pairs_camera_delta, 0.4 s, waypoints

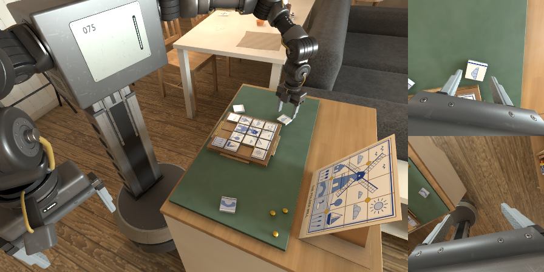R -213 159 390, 7 71 70, -66 56 -50, 110. L 364 -105 1020, 6 71 70, 64 51 -58, 62. Base. Camera 724, -7 -71 -70

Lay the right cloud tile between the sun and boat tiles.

R: position x=+0 y=+0 z=+0 | L: position x=+2 y=+22 z=+22 rotation rx=-0.2 ry=+0.6 rz=+0.1 | base forward=+0 left=+0 turn_left=+0.0
